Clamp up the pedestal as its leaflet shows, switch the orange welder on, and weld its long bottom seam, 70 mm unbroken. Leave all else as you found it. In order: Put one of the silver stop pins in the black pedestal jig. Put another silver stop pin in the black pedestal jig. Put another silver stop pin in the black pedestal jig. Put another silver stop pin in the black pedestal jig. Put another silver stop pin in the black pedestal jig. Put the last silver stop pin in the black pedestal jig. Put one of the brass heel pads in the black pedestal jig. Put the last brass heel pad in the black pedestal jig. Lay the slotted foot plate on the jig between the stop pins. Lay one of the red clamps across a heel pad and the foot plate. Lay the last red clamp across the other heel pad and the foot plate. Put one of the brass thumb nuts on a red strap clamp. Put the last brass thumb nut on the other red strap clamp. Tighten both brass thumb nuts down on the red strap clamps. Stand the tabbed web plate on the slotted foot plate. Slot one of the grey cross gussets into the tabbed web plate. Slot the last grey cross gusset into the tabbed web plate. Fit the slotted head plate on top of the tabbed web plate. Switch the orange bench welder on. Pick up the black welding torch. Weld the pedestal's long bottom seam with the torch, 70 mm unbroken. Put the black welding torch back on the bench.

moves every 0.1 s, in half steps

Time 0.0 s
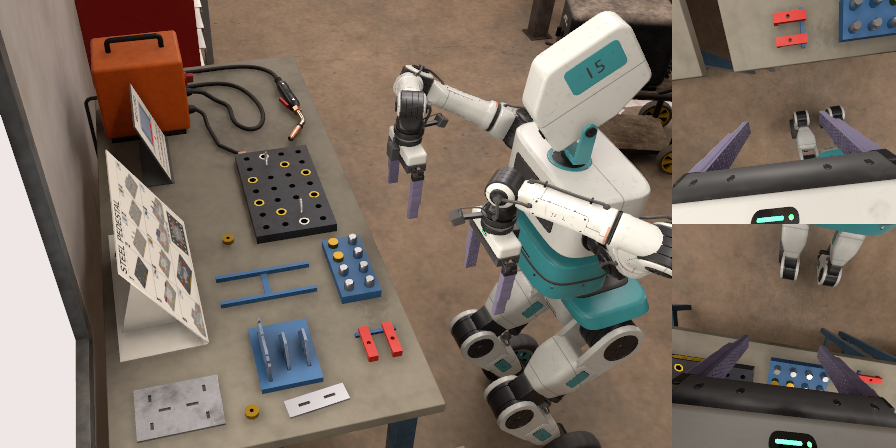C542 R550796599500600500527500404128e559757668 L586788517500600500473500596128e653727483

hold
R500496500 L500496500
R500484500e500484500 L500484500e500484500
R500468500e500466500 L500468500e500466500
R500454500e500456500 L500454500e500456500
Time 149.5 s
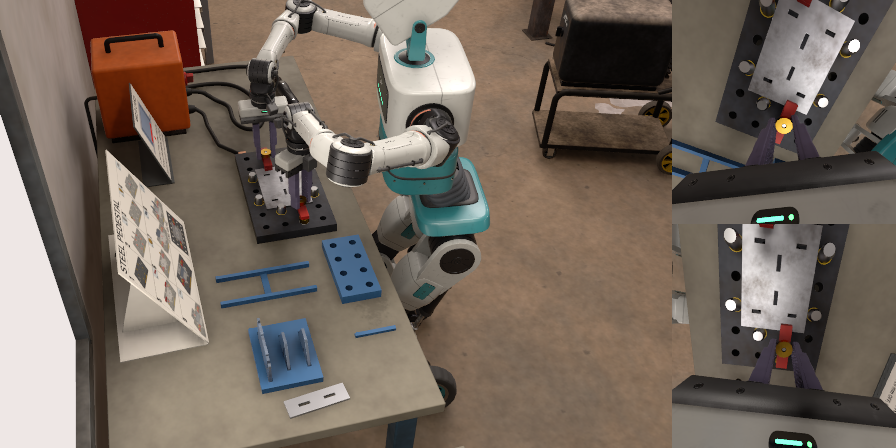C542 R461818671500600500401500487029e484747743 L487818620500600500575500566029e515734552

R500498500500608500500 L500498498500606500500e500508498
R500498500500608500500 L500498498500608500500
R500498500500608500500e501484496 L500498498500608500500
R500498500500608500500 L500498498500608500500
R500498500500608500500 L500498498500608500500
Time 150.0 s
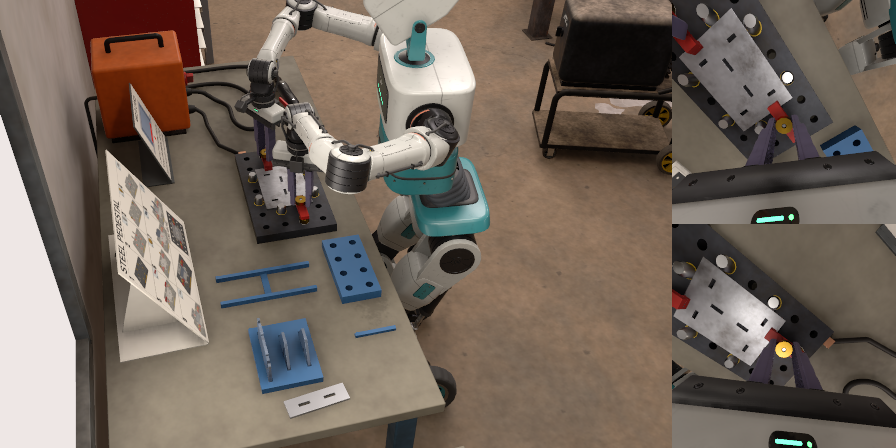C542 R461818671500600500438500578029e484744743 L487818620500600501595500469029e514737551

R500498500500608500500 L500498498500606500500e500508498
R500498500500608500500 L498498498500606500500
R502498500500608500500 L498498498500608500500
R502498500500608500500 L498498498500608502500e500506500
R502498500500608498500e503482495 L498498498500608502500
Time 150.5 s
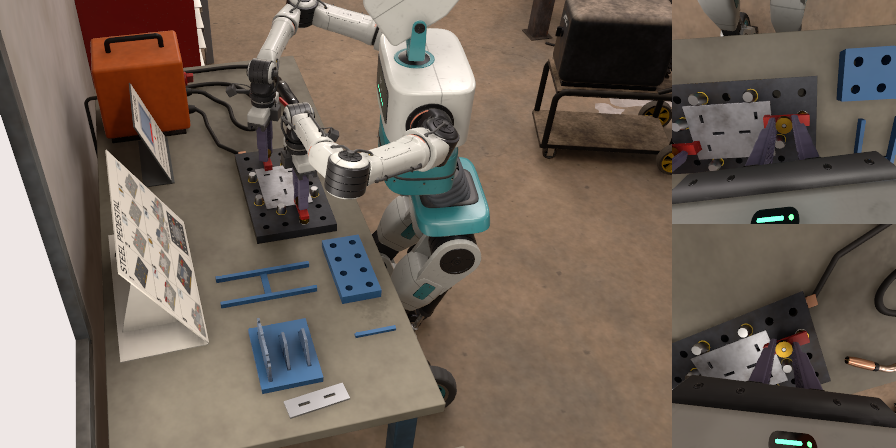C542 R461818671500600500535500594029e484741742 L487818620501600500523500403029e514740551

R502498500500608498500 L498498498500608502500
R500498500500608500500 L498498498500606502500
R500498500500608500500 L498498498500606502500e500504500
R500498500500608500500 L498498500500608500500
R500498500500600500500 L498498500500600500500
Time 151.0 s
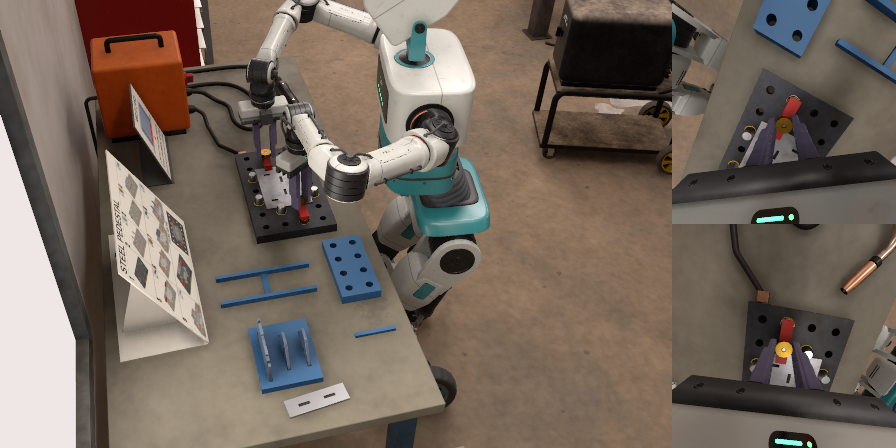C542 R461818671500600500598500519029e485737741 L487818620501600500430500429029e514742550

R500498500500562500500 L498498500500562500500
hold
hold
R500498500500500500500 L498498500502500500500
hold
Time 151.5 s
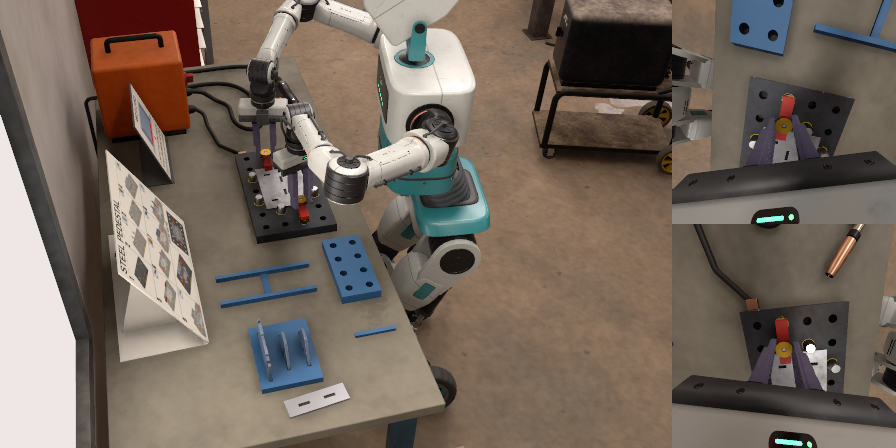C542 R461818671500600500600500501029e485736741 L487818620501600500418500443029e513743550

hold
hold
hold
R500496500
hold
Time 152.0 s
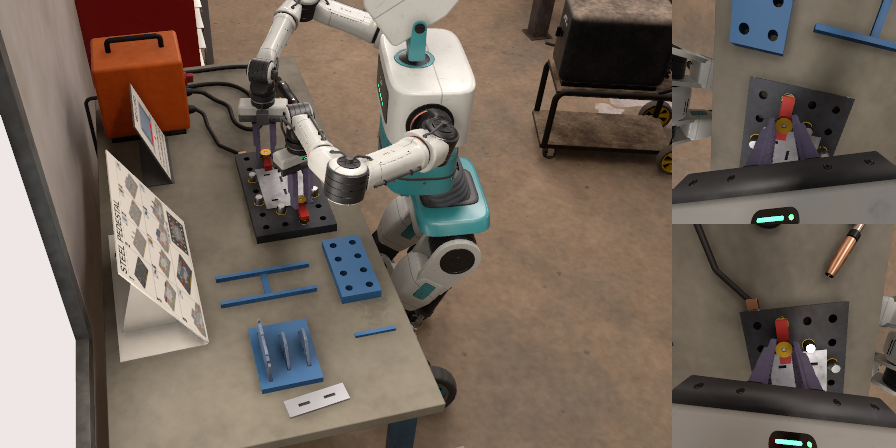C542 R461818671500600500600500501029e485736741 L487818620501600500418500443029e513743550

hold
R500496500500500500514 L498498500500498500514
R500496500500500500509 L498498500500498500509
hold
hold
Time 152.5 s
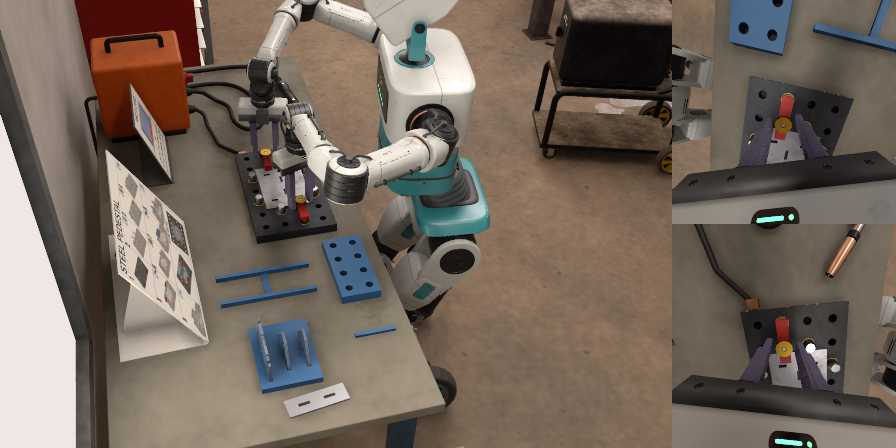C542 R461817671500600500600500501042e485736741 L487818620500600500418500443043e513743550

hold
L502500500500500500500
R502502500500476500500 L502500500500476500500
R502500500500432500500 L500500500500432500500e502490500
R500500500500402500500 L500500500500402500500
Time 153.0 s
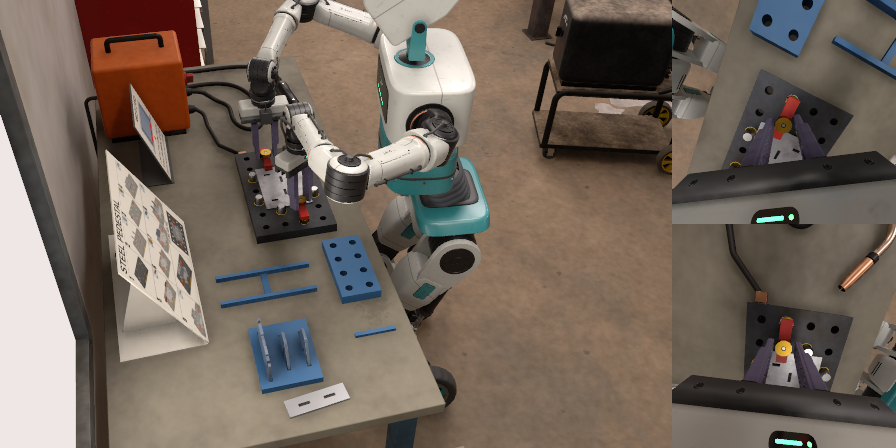C542 R461817671500600500594500534038e485737741 L487818620500600500442500419038e514742550

R498500500500394500500 L500500500500394500500
R500500500500392500500 L500502500500392500500e502490502
R500500500500392500500 L500500500500392500500
R500500500500392502500 L500498502500394500500
R500500500500392502500 L500500500500394500500e502488502
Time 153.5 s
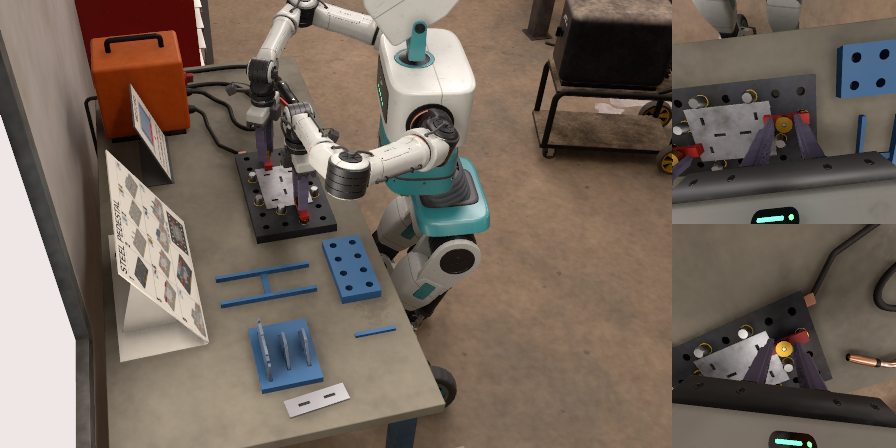C542 R461817671500600500519500598038e484741742 L487818620500600501539500408038e514740550

R500500500500392500500 L500500500500392500500
R500502500500392500500e498508498 L500498500500392500500
R500500500500392500500 L500500500500392500500
R500500500500392500500 L500500500500392500500e499486508
R500500500500394500500 L500500500500394500500
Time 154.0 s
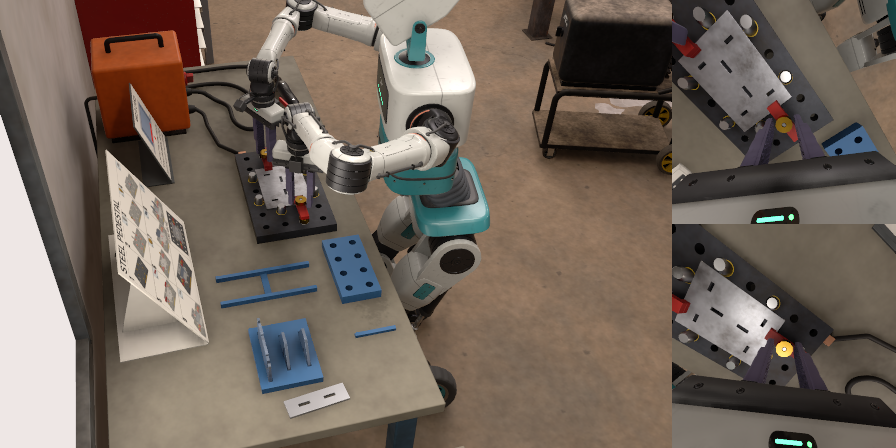C542 R461818671500600500426500567038e484744742 L487818620499600500599501486038e515737551

R500500500500394500500 L500500500500394500500
R500500500500392500500 L500500500500392498500e499486506
R500500500500392500500 L500500500500392498500
R500500502500392500500 L500500500500392500500
R500500500500392500500 L500500500500394500500e503484506
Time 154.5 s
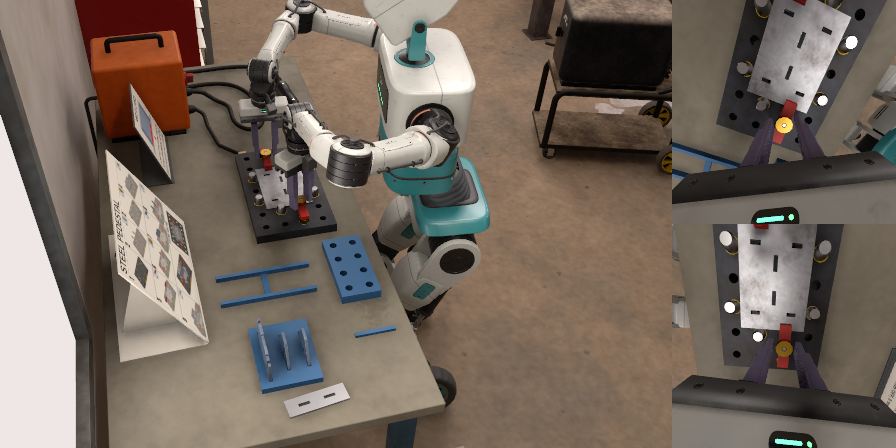C542 R461818671500600500404500472038e484747743 L487818620500600500564500577038e515734552

R500500500500392500500 L500500500500394500500
R500500500500392500500e500500500 L500498500500392500500
R500500500500392500500 L500500500500392500500
R500500500500392500500 L500500500500392500500
R500500500500392500500 L500500500500392500500e503484506
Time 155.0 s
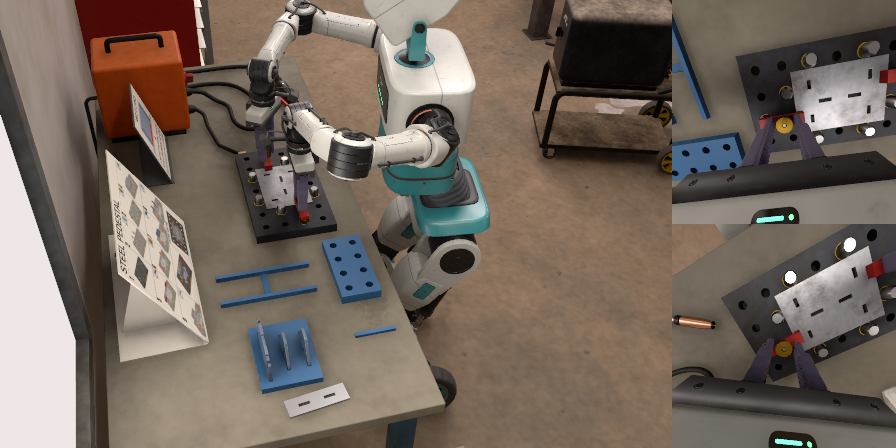C542 R461818671500600499475499403038e483748743 L487818620500600500467500594038e515730553

R500500500502392500500 L500500500500394500500
R500500500502394500500 L500500500500394500500
R500500500500394500500 L500500500500392500500e505482503
R500500500500392500500 L500500500502392500500
R500500500500392500500 L500500500500394500500e505480507
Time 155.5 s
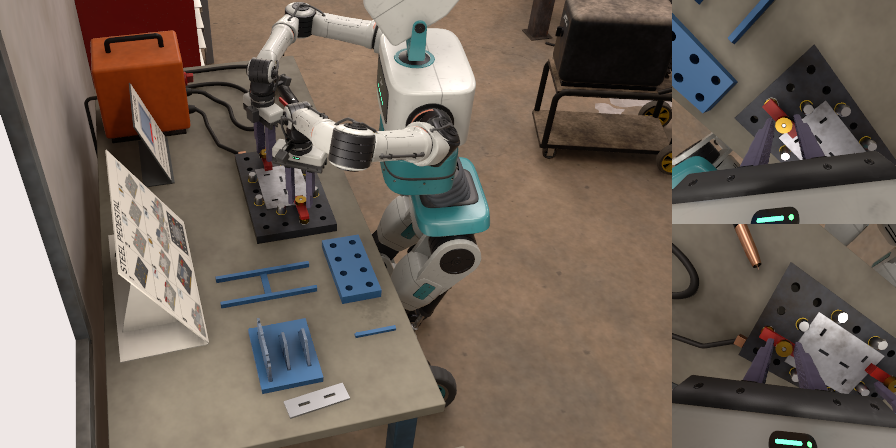C542 R461817671500600500570500428038e483750743 L487818620500600500402500521038e516726555

R500500500500416500500 L500500500500418500500
R500500500500460500500 L500498500500460500500
hold
hold
hold
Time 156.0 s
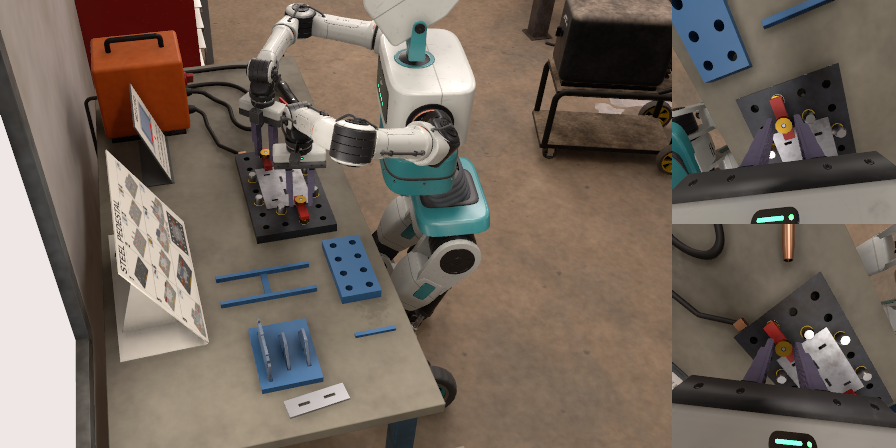C542 R461818671500600500587500450038e483751743 L487818620500600500400500494038e517724556

hold
hold
R500502500
hold
hold
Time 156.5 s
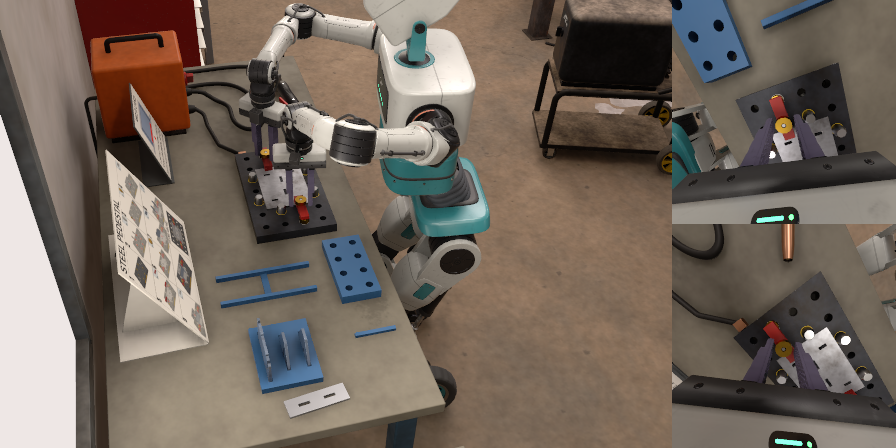C542 R461818671500600500587500450038e483751743 L487818620500600500400500494038e517724556

hold
R500500500500500500478 L500500500500500500478
hold
hold
hold
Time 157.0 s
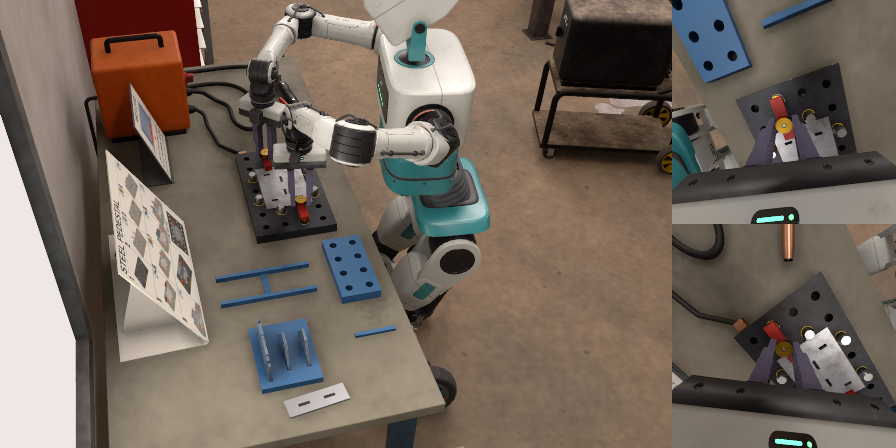C542 R461818671500600500587500450029e483751743 L487818620501600500400501494029e516724556

hold
hold
R500500500500524500500 L498500500500524500500
R500500500500568500500 L498500500500568500500
R500500500500598500500e500488500 L500500500500598500500e497514494
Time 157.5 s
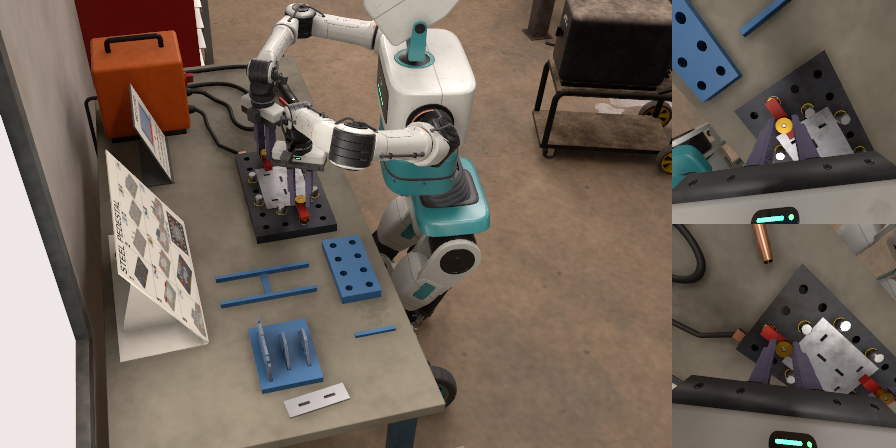C542 R461818671500600500565500424029e483751743 L487818620501600500404501527029e516726555

R500500500500606500500 L500500500500606500500
R500500500500608500500 L500500500500606500500
R500498500500608500500 L500500500500608500500e497514494
R500498500500608500500 L500500500500608500500
R500498500500608500500 L500500500500608500500e499512494
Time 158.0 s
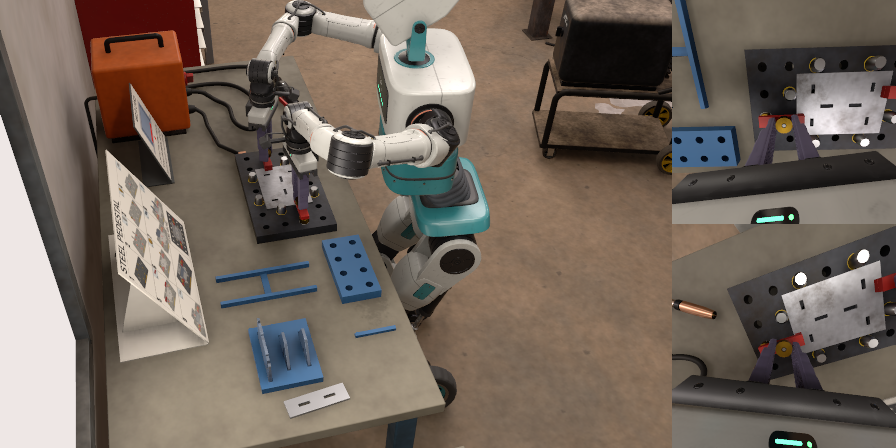C542 R461818671500600500469500405029e483749743 L487818620500600499473501596029e515730554

R500498500500608500500 L500500500500608500500
R500498500500608500500 L500500500500606500500
R500498500500608500500 L500500500500606500500e499512494
R500498500500608500500 L500500498500608500500
R500498500500608500500e502486498 L500500498500608500500e501510494
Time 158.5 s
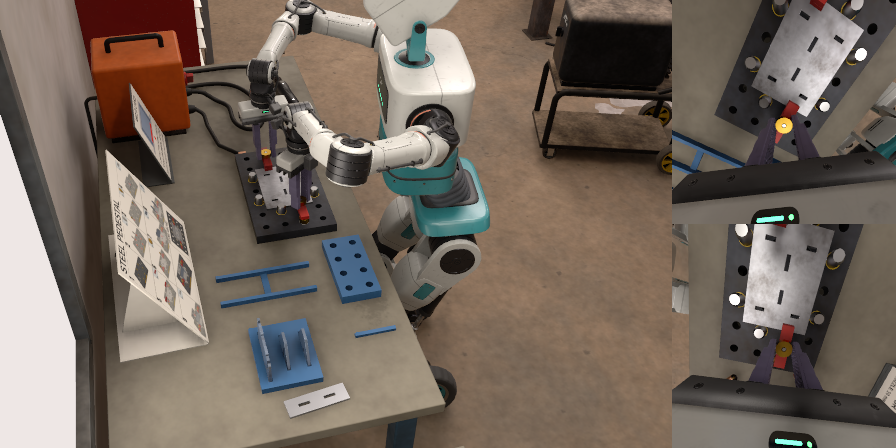C542 R461818671500600500403500477029e483748743 L487818620499600500568501573029e515734552

R500498500500608500500 L500500498500606500500
R500498500500606500500 L500500498500606500500
R500498500500606500500 L500500498500608500500e499510496
R500498500500608500500 L500500498500608500500
R500498500500608500500 L500500498500608500500
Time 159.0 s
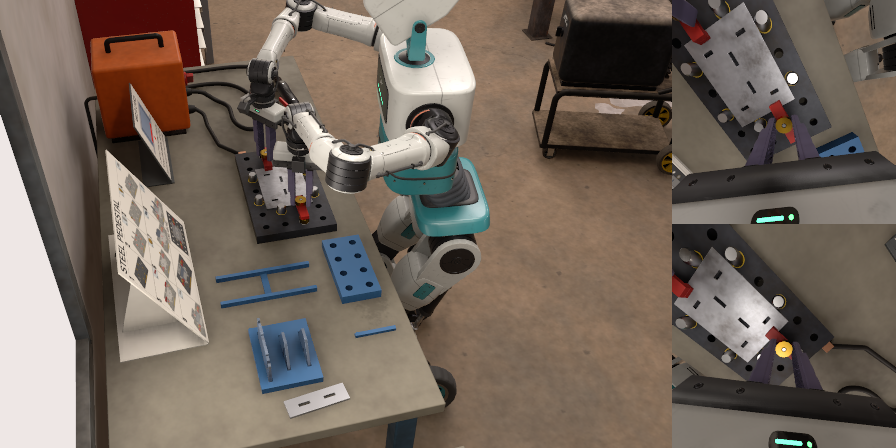C542 R461818671500600500430500571029e484745743 L487818620500600500598501480029e514737551

R500498500500608500500 L500500498500606500500e500508498
R500498500500608500500 L500500498500606500500
R500498500500608500500e504482499 L498500498500608500500
R500498500500608500500 L498500498500608500500
R500498500500608500500 L498500498500606500500e498502502
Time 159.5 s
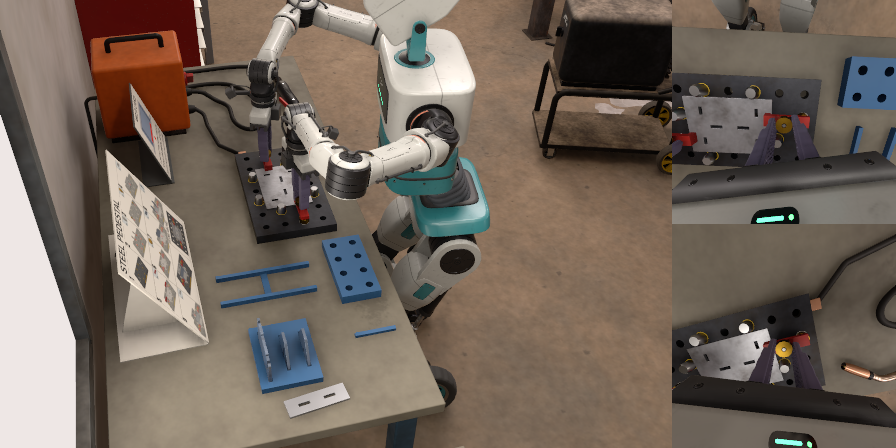C542 R461818671500600500525500597029e484741742 L487818620500600501534501406029e514740550

R500498500500608500500 L498498498500606500500
R500498500500608500500 L498498498500608500500
R500498500500608500500 L498498498500608502500
R500498500500608500500 L498498498500606502500e500504500
R500498500500608500500 L498498500500606502500
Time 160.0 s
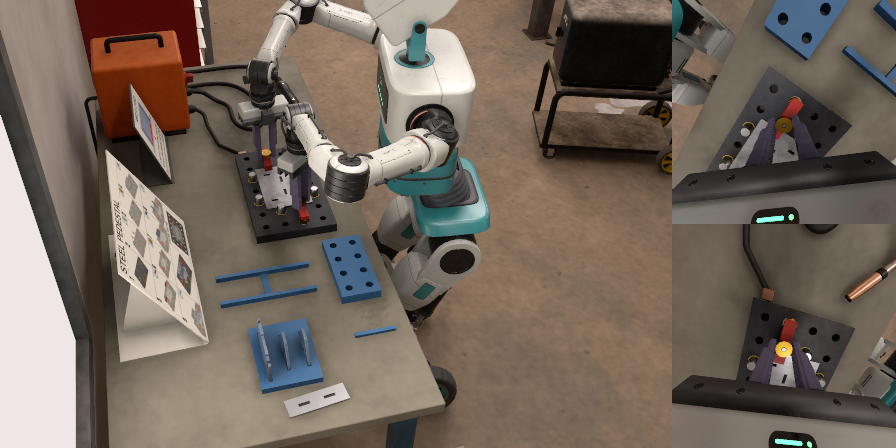C542 R461818671500600500596500529029e485738741 L487818620501600500438500422029e514742550

R500498500500584500500 L498498500500584500500
R500496500500540500500 L498498500500540500500
hold
hold
hold
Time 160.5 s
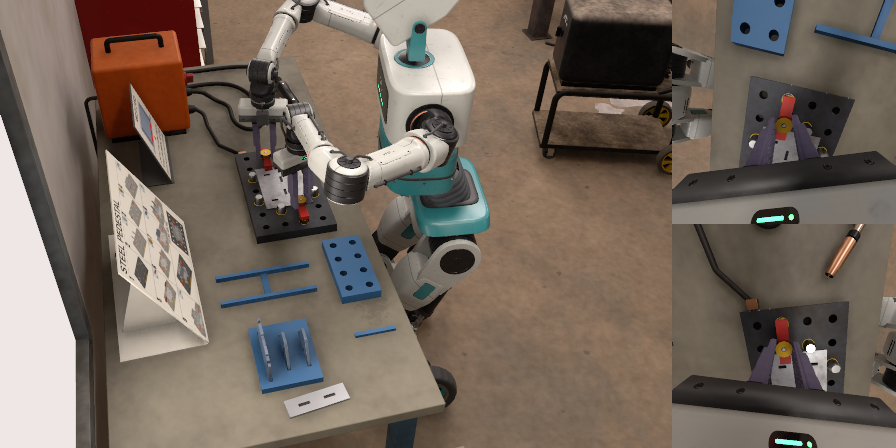C542 R461818671500600500600500501029e485737741 L487818620501600500418501442029e514743550

hold
hold
R500494500
hold
hold
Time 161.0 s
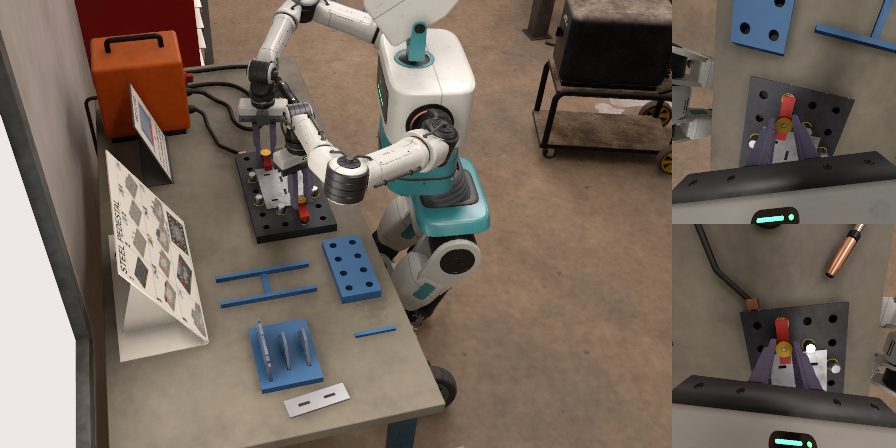C542 R461818671500600500600500501029e485737741 L487818620501600500418501442029e514743550

R500494500500500500515 L498498500500500502515
R500494500500500500509 L498498500500500502509
hold
L498498500500498500500
R502498502
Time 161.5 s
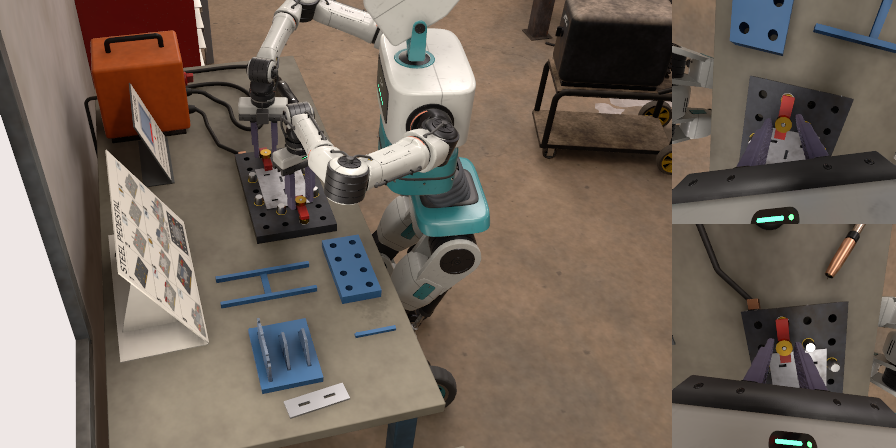C542 R461817671500600500600500501038e485737741 L487818620500600500418500442038e514743550

hold
hold
hold
R500502500500476500500 L500500500500476500500
R500502500500432500500 L500500500500432500500e502492500
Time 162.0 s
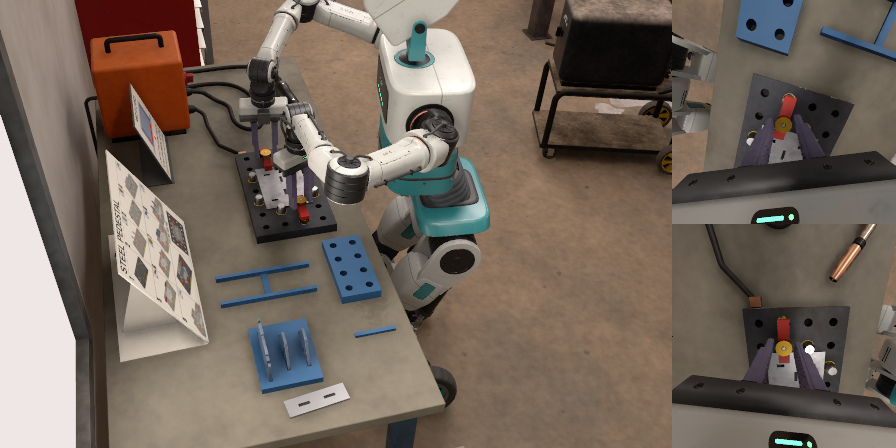C542 R461817671500600500599500516038e485737741 L487818620500600500428500431038e514743550

R500500500500402500500 L500500500500402500500
R500500500500392500500 L500500500500394500500e502488502
R500500500500392500500 L500500500500394500500
R500500500500392500500e498508500 L500500500500394500500
R500500500500392500500 L500500500500392500500
